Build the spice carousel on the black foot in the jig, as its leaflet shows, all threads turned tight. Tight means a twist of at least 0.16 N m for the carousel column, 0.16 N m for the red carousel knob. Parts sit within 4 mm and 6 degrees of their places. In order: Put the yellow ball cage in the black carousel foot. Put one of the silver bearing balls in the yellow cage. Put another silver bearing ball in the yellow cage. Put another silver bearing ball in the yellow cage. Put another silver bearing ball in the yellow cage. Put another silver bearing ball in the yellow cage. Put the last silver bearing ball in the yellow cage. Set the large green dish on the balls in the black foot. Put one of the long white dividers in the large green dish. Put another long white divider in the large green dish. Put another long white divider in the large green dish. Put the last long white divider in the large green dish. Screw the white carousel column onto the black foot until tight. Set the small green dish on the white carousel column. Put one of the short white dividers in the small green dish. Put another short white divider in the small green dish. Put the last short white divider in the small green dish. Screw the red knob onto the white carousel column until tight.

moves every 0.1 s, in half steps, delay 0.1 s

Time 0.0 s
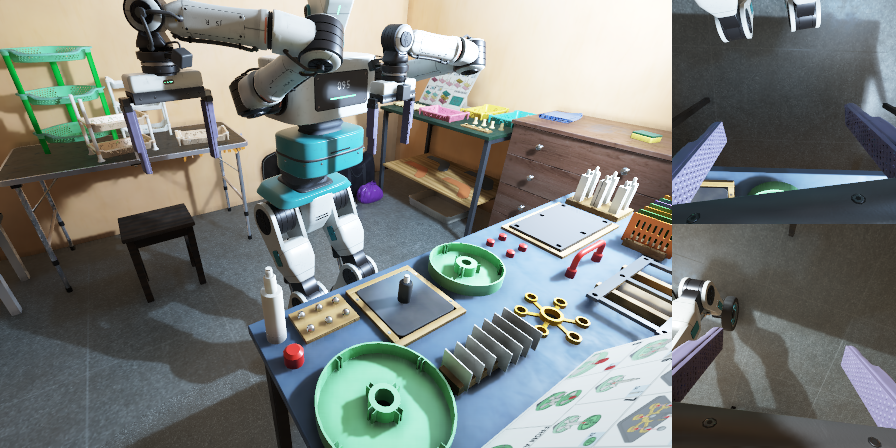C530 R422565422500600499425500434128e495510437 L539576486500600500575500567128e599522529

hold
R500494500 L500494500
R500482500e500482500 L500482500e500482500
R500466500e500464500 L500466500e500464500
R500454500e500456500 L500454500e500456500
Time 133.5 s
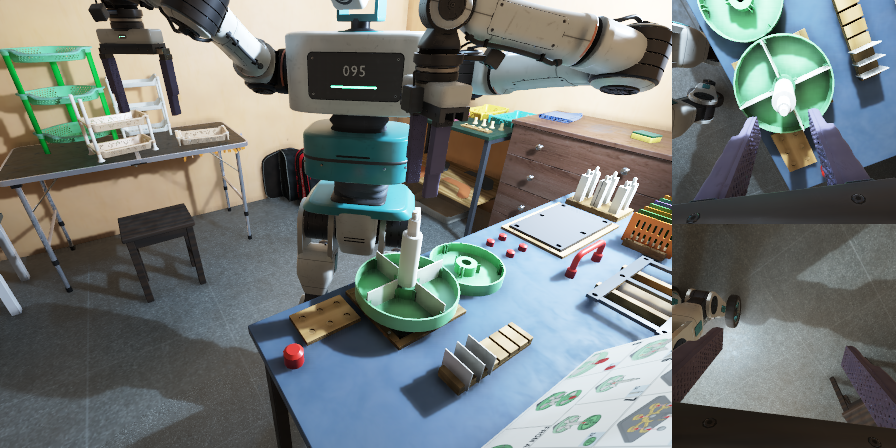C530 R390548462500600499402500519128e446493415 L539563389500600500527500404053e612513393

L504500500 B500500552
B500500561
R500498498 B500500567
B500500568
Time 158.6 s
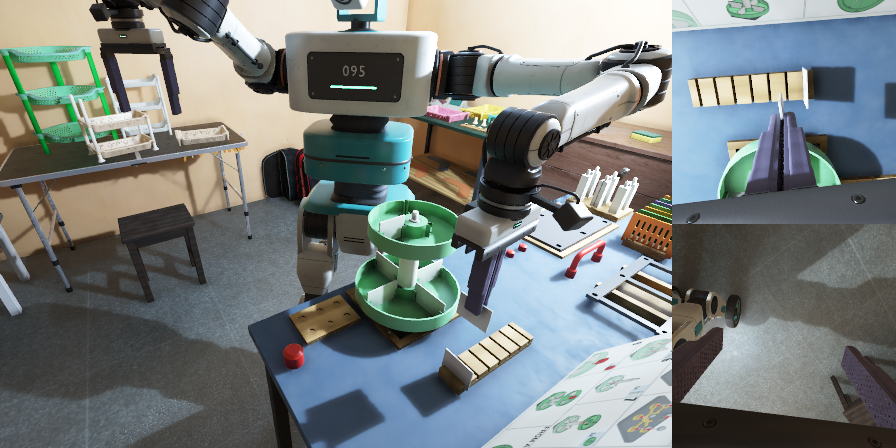C530 R390548465500600499402500521128e445494415 L556594351500600499420499441002e617518395

L492398539502484498500e505458513
L490404545502482500500
L486424563502476500500
L484448581502468500500
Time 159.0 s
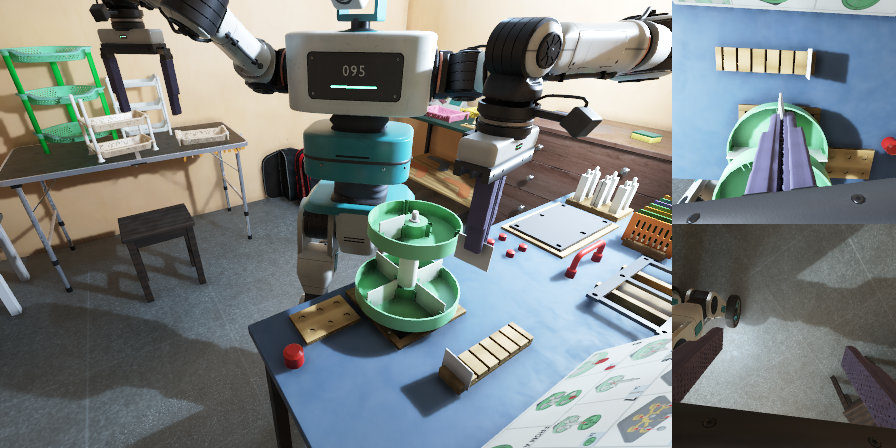C530 R390548465500600500402500521128e445494415 L554572360500600499428499431002e619509398

L484474585502466500500
L484496579502468500500
L489516555502476500500
L493526529502486500500
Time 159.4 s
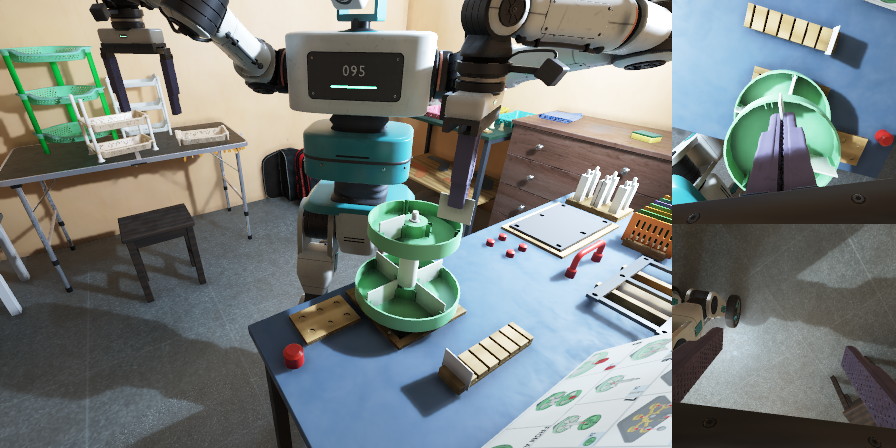C530 R390548465500600499402500521128e445494415 L550565378500600499447499415002e622505401

L497522514
hold
L500500500
hold
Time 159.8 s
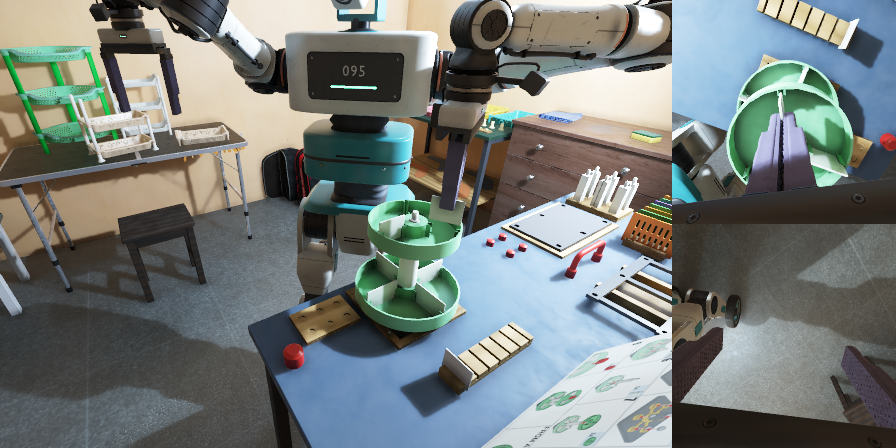C530 R390548465500600499402500521128e445494415 L549569382500600500452500412002e622506401

L500502500
L500512498
L500524498
L500532500e500506498
L500532500
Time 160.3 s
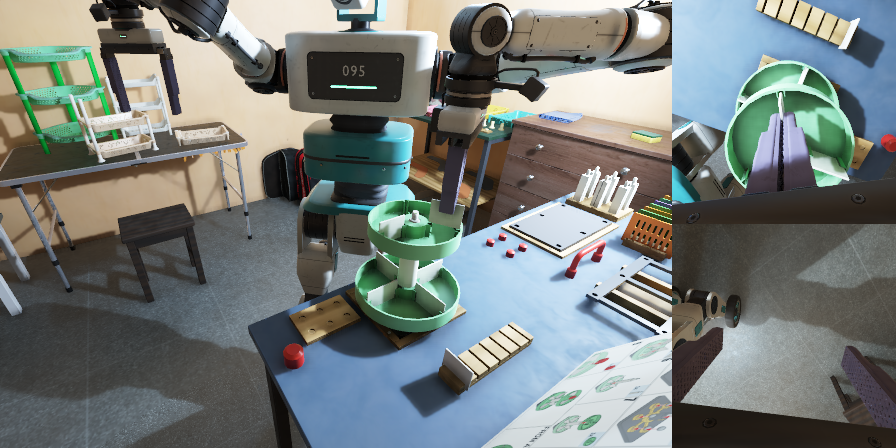C530 R390548465500600499402500521128e445494415 L550572382500600500452500412002e622507401

L500526500
L500522500
L500512500
hold
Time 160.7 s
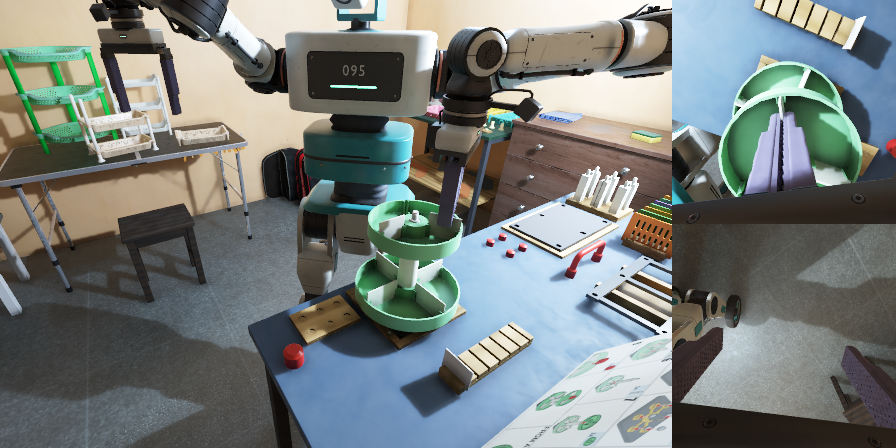C530 R390548465500600499402500521128e445494415 L550578382500600500452500412002e622509400

L500500500
hold
L500500500500500500515
hold
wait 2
